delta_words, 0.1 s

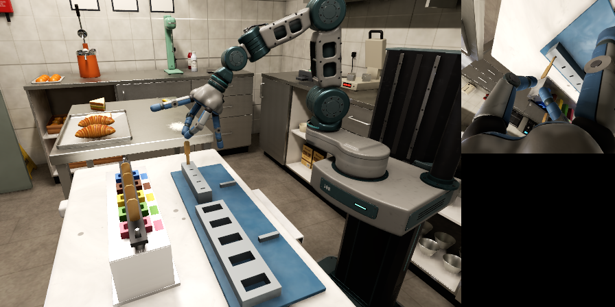R -133 291 803, -55 81 -22, 38 0 -93, 12, tips 0 -15 158, 124 0 138, 0 15 157, -124 0 138. Base. Camera 1297, 0 41 91, 100 0 0

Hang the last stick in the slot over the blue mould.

R down 3 ccw 1t500500500i500500499m500500500r500500500 B500500500
